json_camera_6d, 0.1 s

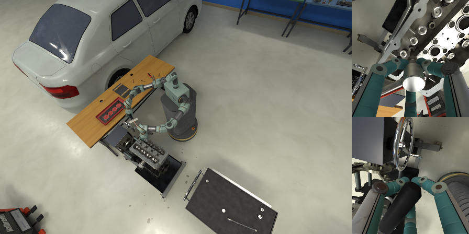R -583 -11 1874, -12 61 78, 81 -40 43, 5, tips 0 -10 147, 9 5 147, -9 5 147. L -347 255 1667, -2 61 79, 55 67 -50, 15, tips 0 21 146, 12 -5 145, -12 -6 145. Base. Camera 2515, -9 -49 -87
{"right": {"position": [-0.583, -0.011, 1.874], "rotation": [-0.577, -0.684, 0.446, 0.808, -0.399, 0.434], "gripper": 0.005, "thumb": [0.000, -0.010, 0.147], "index": [0.009, 0.005, 0.147], "middle": [-0.009, 0.005, 0.147]}, "left": {"position": [-0.347, 0.255, 1.667], "rotation": [0.834, -0.427, 0.349, 0.551, 0.665, -0.504], "gripper": 0.015, "thumb": [0.000, 0.021, 0.146], "index": [0.012, -0.005, 0.145], "middle": [-0.012, -0.006, 0.145]}, "base": [0.000, 0.000, 0.000]}

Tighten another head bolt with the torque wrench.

{"right": {"position": [-0.583, -0.008, 1.877], "rotation": [-0.575, -0.684, 0.449, 0.810, -0.396, 0.433], "gripper": 0.002, "thumb": [0.000, -0.008, 0.146], "index": [0.009, 0.005, 0.146], "middle": [-0.009, 0.002, 0.146]}, "left": {"position": [-0.346, 0.257, 1.670], "rotation": [0.835, -0.426, 0.349, 0.550, 0.664, -0.506], "gripper": 0.026, "thumb": [0.001, -0.014, 0.123], "index": [-0.017, 0.022, 0.114], "middle": [0.016, 0.014, 0.120]}, "base": [0.000, 0.000, 0.000]}
